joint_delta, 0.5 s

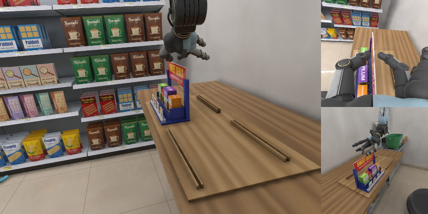R joints 14 72 17 104 105 42 -94, 734 224 1049, 35 78 -52, 93 -37 8, 18, tips 0 -22 176, 30 124 157, 0 19 178, -30 125 157. Torso joints 877. Camera 303 -426 1126, 44 83 -36, 87 -49 -7

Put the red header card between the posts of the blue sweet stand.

R497436507599560511447501t500500500i500500500m500500500r500499500
